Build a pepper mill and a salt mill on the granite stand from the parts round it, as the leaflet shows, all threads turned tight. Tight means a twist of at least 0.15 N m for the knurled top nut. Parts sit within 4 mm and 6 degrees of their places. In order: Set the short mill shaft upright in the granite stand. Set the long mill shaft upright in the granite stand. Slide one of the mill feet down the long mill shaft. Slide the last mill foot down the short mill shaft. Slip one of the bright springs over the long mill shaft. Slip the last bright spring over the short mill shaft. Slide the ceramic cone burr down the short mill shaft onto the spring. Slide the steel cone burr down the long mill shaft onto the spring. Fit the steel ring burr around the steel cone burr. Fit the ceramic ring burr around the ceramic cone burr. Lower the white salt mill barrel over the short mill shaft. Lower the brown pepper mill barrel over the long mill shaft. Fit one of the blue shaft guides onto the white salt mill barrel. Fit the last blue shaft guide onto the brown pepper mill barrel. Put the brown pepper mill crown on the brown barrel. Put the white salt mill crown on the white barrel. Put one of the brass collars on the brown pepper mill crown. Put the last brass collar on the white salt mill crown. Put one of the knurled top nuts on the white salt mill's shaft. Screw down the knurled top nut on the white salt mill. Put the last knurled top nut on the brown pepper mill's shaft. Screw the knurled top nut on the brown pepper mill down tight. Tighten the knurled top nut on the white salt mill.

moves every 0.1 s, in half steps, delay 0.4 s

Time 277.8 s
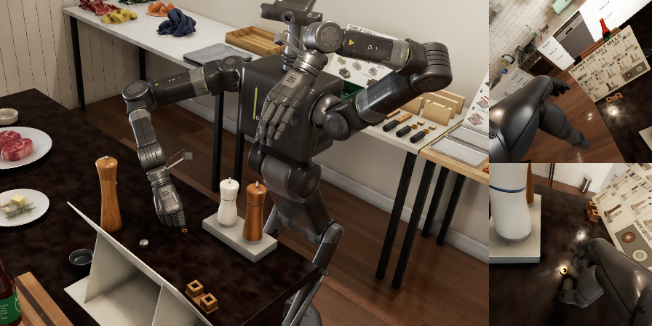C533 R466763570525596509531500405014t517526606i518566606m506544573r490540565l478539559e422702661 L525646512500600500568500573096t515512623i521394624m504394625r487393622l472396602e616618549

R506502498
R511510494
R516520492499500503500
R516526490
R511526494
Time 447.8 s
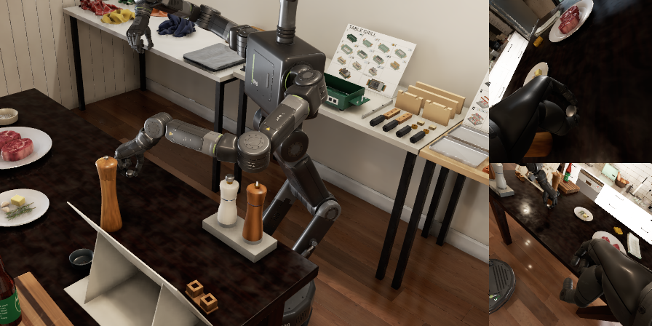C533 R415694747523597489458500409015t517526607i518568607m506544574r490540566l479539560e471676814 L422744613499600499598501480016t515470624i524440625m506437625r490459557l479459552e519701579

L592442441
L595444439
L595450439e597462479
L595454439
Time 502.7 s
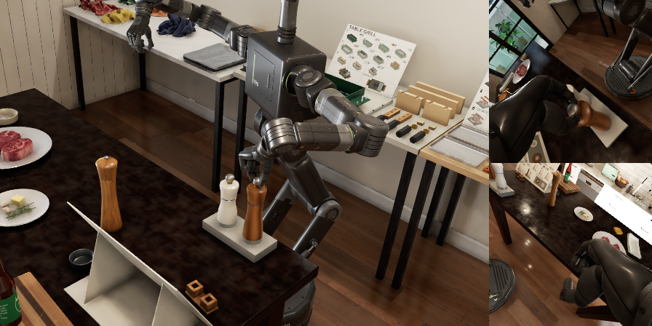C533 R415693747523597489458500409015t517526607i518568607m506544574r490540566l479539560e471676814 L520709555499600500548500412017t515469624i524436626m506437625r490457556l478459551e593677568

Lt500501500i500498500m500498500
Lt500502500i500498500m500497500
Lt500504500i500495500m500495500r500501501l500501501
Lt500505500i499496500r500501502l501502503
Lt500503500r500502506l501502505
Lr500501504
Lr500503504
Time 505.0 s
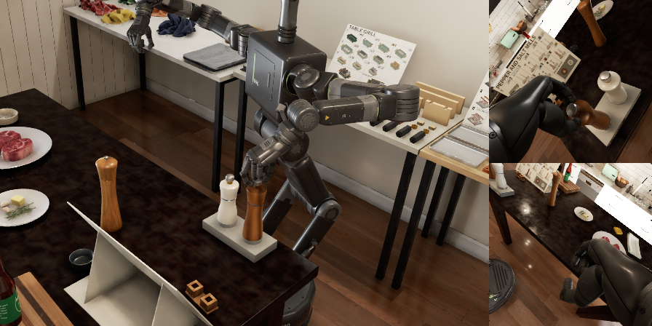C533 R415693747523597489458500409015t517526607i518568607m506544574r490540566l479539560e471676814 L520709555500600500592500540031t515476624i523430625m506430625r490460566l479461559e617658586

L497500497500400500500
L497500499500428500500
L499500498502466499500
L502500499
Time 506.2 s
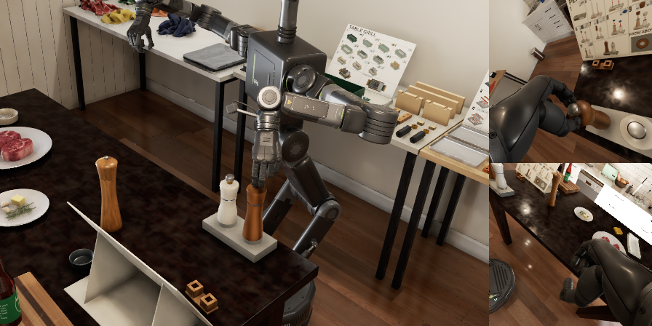C533 R415693747523597489458500409015t517526607i518568607m506544574r490540566l479539560e471676814 L520709555499600500503500600024t515473624i523434626m506434625r490460566l479461559e599669572

Lt501487497i499506498m500503498r500500498l500500498
Lt501485496i499507498m500504497r500500497l501500497
Lt501488497r500500497
Lt501488497i499508498m500506498r500500497l501499497
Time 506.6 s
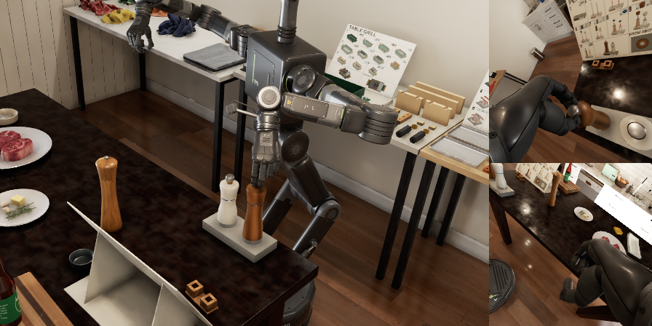C533 R415693747523597489458500409015t517526607i518568607m506544574r490540566l479539560e471676814 L520709555499600500503500600019t515472624i524437625m506439625r490460566l479461559e599669572

L500498500499502498500r500500497
L497500499499532498500t501487497r500500497l500500498
L497500499500570500500t501486496r500500497l500500498
L503500501500596500500t501485495i498509497m499506497l500500498e583418573
L503500503501602502500t502483495i498510497m499507497r500499497l500499498
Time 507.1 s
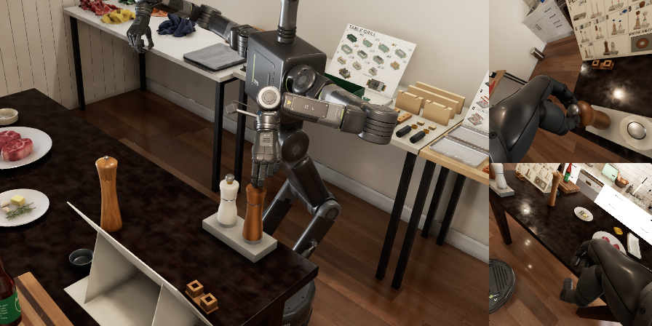C533 R415693747523597489458500409015t517526607i518568607m506544574r490540566l479539560e471676814 L520709555499600500503500600018t515471624i524438626m506439625r490460562l479460555e599669572

L500500500501598502500l500499498
L499500498501592502500
L499500496501588502500r499499499l500499499
L499500496501586502500e508544493
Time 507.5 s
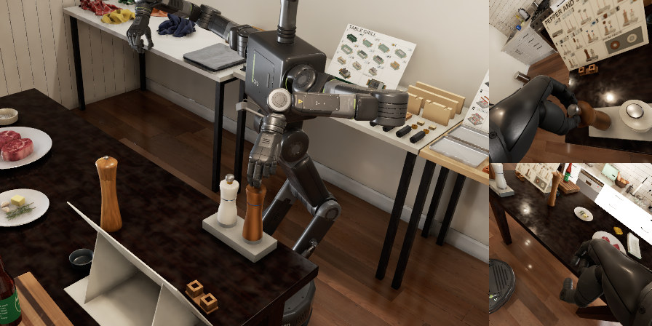C533 R415693747523597489458500409015t517526607i518568607m506544574r490540566l479539560e471676814 L520709555501600500549500587017t515471624i524438626m506439625r490460558l479460553e612656583

L499500496501586502500
L497500499500592500500t501483495r500498499
L499500498498600501500
L497500499498604501500
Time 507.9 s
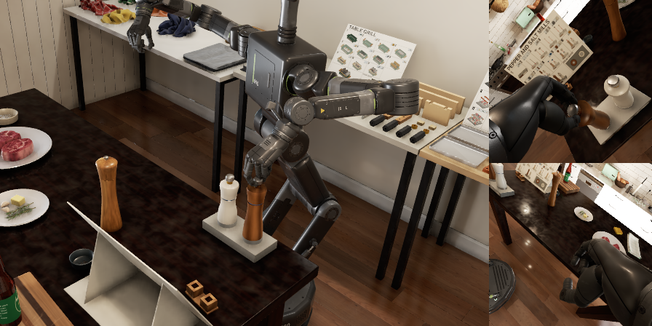C533 R415693747523597489458500409015t517526607i518568607m506544574r490540566l479539560e471676814 L520709555500600500591500541017t515471624i524438626m506440625r490459556l478458551e617658586

L497500499500608500500
L497500499499608498500
L497500499499608498500
L498500501499582498500
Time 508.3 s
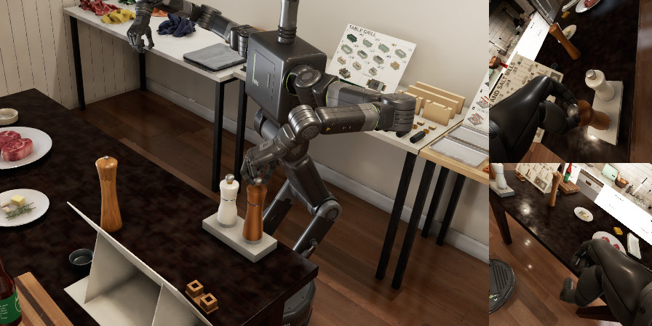C533 R415693747523597489458500409015t517526607i518568607m506544574r490540566l479539560e471676814 L520709555499600500597501477017t515470624i524438626m506439625r490457556l478458551e611668579

L498500501499540498500
hold
hold
L502498499500500500500
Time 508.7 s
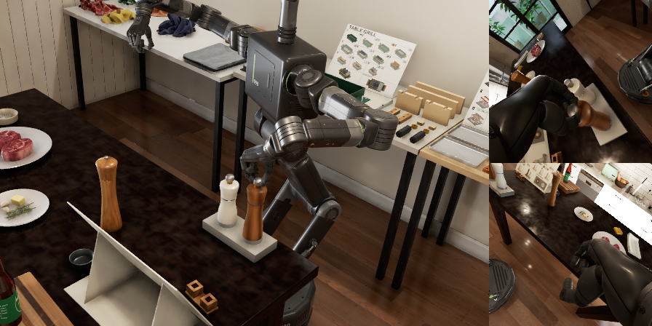C533 R415693747523597489458500409015t517526607i518568607m506544574r490540566l479539560e471676814 L520709555499600500556501417017t515470624i524438626m506439625r490457556l478458551e594676569

Lt500484495m500506498
Lt500492498i499505499m500503499
Lt501500500i500499500m500500499
L500500500t501501500m500499500
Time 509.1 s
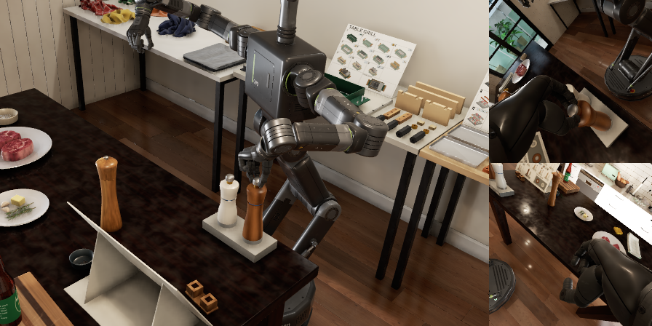C533 R415693747523597489458500409015t517526607i518568607m506544574r490540566l479539560e471676814 L520709555500600500548500412017t515470624i524438626m506439625r490457556l478458551e593677568

Lt500501500i500498500m500499500
Lt500502500i500498500m500498500
Lt500503500i500497500m500497500
Lt500505500i500495500m500493500r500501502l500501501
Lt500503500r500502506l501502505
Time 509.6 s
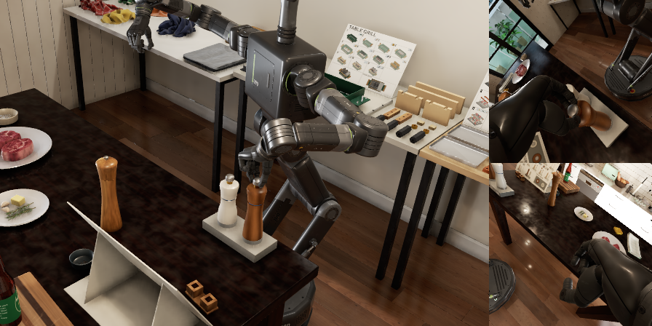C533 R415693747523597489458500409015t517526607i518568607m506544574r490540566l479539560e471676814 L520709555500600500548500412021t515473624i524435626m506438625r490457556l478458551e593677568

Lt500501500r500502504l500502504
Lr500503504l501502504
Li500500499r500502504l501502503
L498498501
L497498499500474500500m501500500l500500502
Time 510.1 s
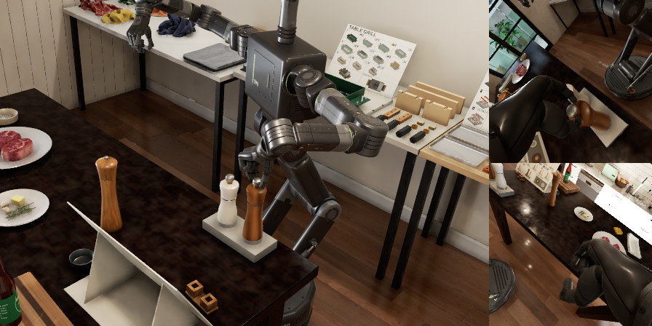C533 R415693747523597489458500409015t517526607i518568607m506544574r490540566l479539560e471676814 L520709555500600500548500412031t515477624i524430626m506431625r490458559l478460554e593677568

L497498499500434500500r500500502
L501498502500404500500
L501498504500394500500r500499501l500499501e588458552
L501498502499392503500r500499501
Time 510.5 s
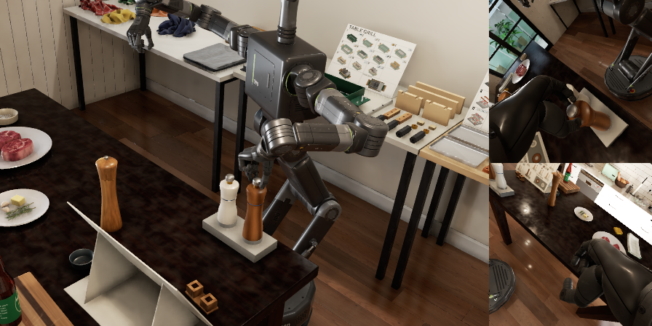C533 R415693747523597489458500409015t517526607i518568607m506544574r490540566l479539560e471676814 L520709555500600500549500413031t515476624i524430625m506430625r490461564l479462558e594676569

L498498501499394503500
L498500501501396502500
L496498501501406502500
L496498501501412502500
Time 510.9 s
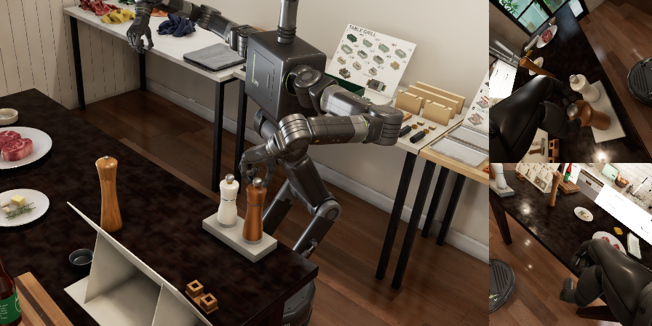C533 R415693747523597489458500409015t517526607i518568607m506544574r490540566l479539560e471676814 L520709555501600500591499459031t515476624i524430625m507430625r490460565l478461559e610668578

L498498501500414500500
L497500499500414500500
L497500499501410502500e477496483
L496500499501404502500
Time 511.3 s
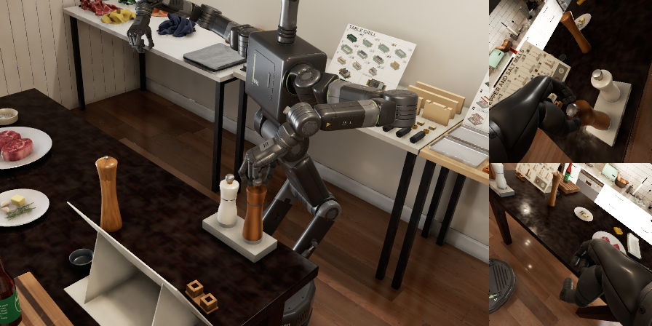C533 R415693747523597489458500409015t517526607i518568607m506544574r490540566l479539560e471676814 L520709555500600500596500527031t515476624i524430625m507430625r490460566l478461559e617658586

L497498497500400500500
L496500495500402500500
L497500497500414500500
L499500498500450500500
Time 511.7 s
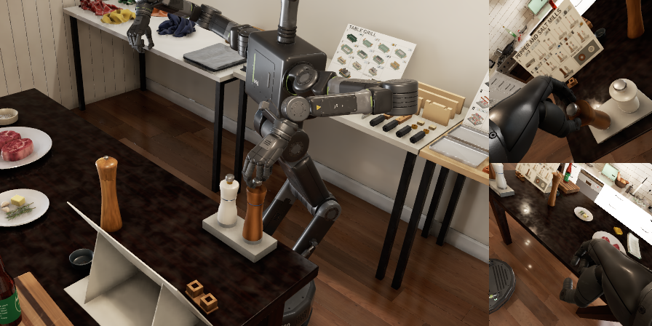C533 R415693747523597489458500409015t517526607i518568607m506544574r490540566l479539560e471676814 L520709556500600500563500578031t515476624i524430625m507430625r490460566l478461559e613656583

L502500499501482497500
L503500501
Lt500496500i500503500m500504500
Lt500495500i500504500m500505500
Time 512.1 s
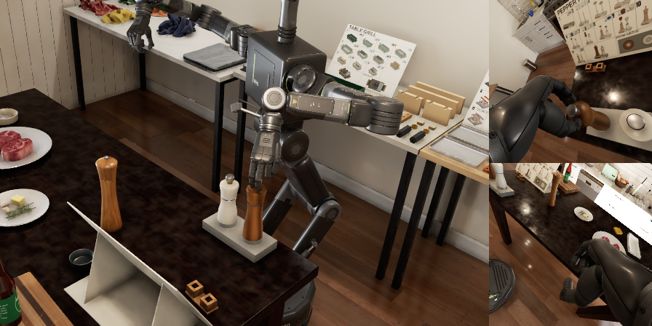C533 R415693747523597489458500409015t517526607i518568607m506544574r490540566l479539560e471676814 L519709555498600499506501600031t515476624i524430625m507430625r490460566l478461559e600669572

Lm500505500
Lt500496500i500504500m500505500
Lt500496500i500504500m500505500
Lt500501500i500504500m499500500
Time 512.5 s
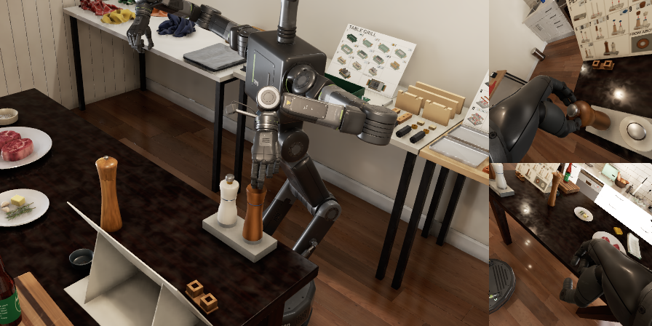C533 R415693747523597489458500409015t517526607i518568607m506544574r490540566l479539560e471676814 L520709555499600499503501600027t515474624i524432625m507432625r490460566l478461559e599670571

Li500504500
Lt500495499i499500500m500503499
Lt501488497i499502499m500507498r500500498l501500499
Lt501485496i499504498m500507497r500500497l501500497
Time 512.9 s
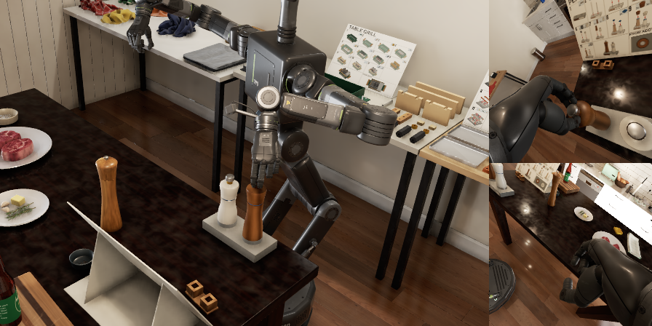C533 R415693747523597489458500409015t517526607i518568607m506544574r490540566l479539560e471676814 L520709555500600500503500600021t515473625i524437625m506436626r490460566l478461559e599670571

Lr500500497
Lm500507498r500500497l501500497
L499498498500514500500m500507498r500500497
L499500498500552500500r500500497l500500498e552442539
L500500500500584500500i499505499m499508497r500500497l500500498
L503500501500600500500t500486496i499506498l500500498
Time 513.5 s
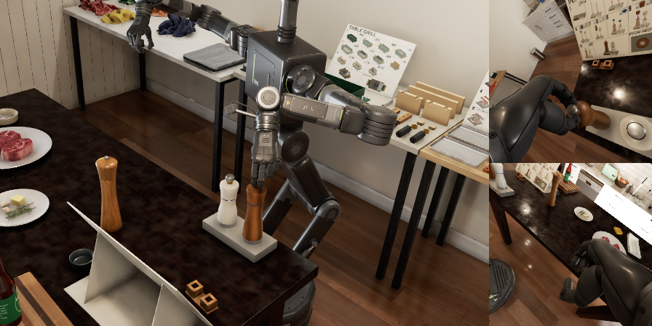C533 R415693747523597489458500409015t517526607i518568607m506544574r490540566l479539560e471676814 L520709555500600500503500600018t516470624i523437625m506437625r490460563l479461557e599670571

L503500501501602502500t500484495i499507498m499509496r500499497l500499498
L500500500501598502500t500483495e544486542
L497498497501588502500l500499499
L497500497501586502500r499499499l500499499
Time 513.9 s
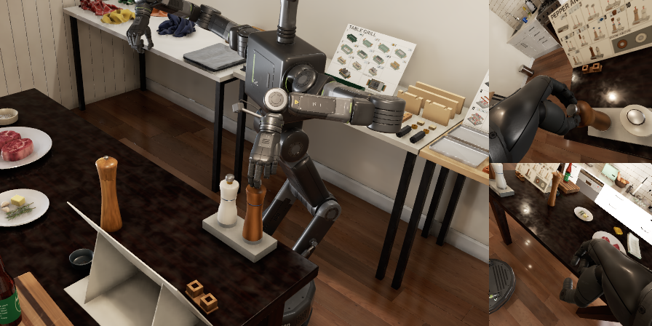C533 R415693747523597489458500409015t517526607i518568607m506544574r490540566l479539560e471676814 L519709555500600500533500595018t516470624i523437625m506437625r490460560l479461554e607661577

L499500496501586502500
L499500498498588501500
L499500498498596501500r500498499l500499499
L497500499500604500500
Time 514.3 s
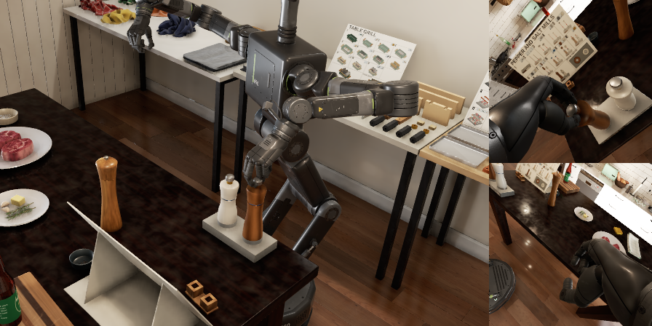C533 R415693747523597489458500409015t517526607i518568607m506544574r490540566l479539560e471676814 L520709556500600500588500547018t516470624i523437625m505438625r490459557l479459552e617657586

L497500499500606500500
L497500499500608500500
L498500501499608498500
L498500501499600498500
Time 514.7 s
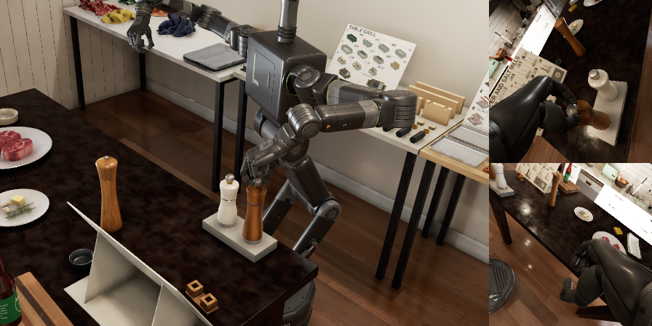C533 R415693747523597489458500409015t517526607i518568607m506544574r490540566l479539560e471676814 L520709555500600499600500494018t516470624i523437625m505438625r490458556l478459551e614663582

L498500501499564498500t499484495
hold
L500498500499504498500
hold
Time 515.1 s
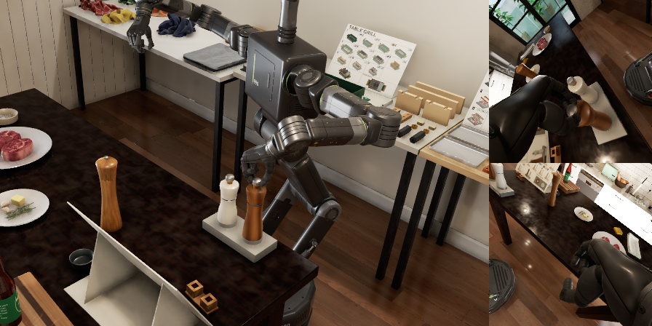C533 R415693747523597489458500409015t517526607i518568607m506544574r490540566l479539560e471676814 L520709555499600500564501423018t516470624i523437625m505438625r490457556l478458551e596675570

hold
L500500500
Lt499492498i500504499m500505498
Lt501500500i500500501m500501500
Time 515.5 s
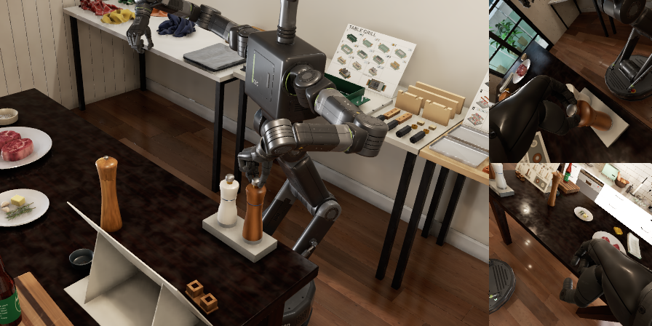C533 R415693747523597489458500409015t517526607i518568607m506544574r490540566l479539560e471676814 L520709555499600500547501412018t516470624i523437625m505438625r490457556l478458551e592677568

Lt500501500i500499500m500499500
Lt500501500i500498500m500498500
Lt500501500i500497500m500498500
Lt500502500i500497500m500497500
Lt500504500i500497500m500496500
Lt500503500m500497500
Lm500497500r500501502l500501501
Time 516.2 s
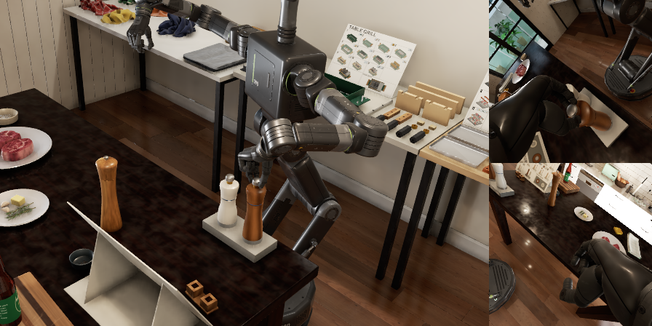C533 R415693747523597489458500409015t517526607i518568607m506544574r490540566l479539560e471676814 L520709555500600500548500412022t516473624i524435625m505435625r490457556l478458551e593677568

L500498500t499500500i500499500r500503503l501503503
Lt499500500i500499500m501499500r500501505l500501504
Li500499500r500501504l500501503
L500498500500478500500i500499500l501501505
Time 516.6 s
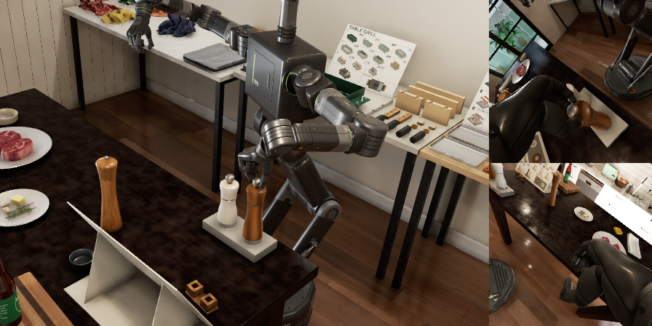C533 R415693747523597489458500409015t517526607i518568607m506544574r490540566l479539560e471676814 L520710555500600500548500412029t516476624i524432625m505432625r490457556l478458551e593677568

L501498502500438500500r500500502
L501498502500406500500r500500502l501500504
L501498502500394500500r500500502l500500502e588456552
L501498502501392502500r500500502
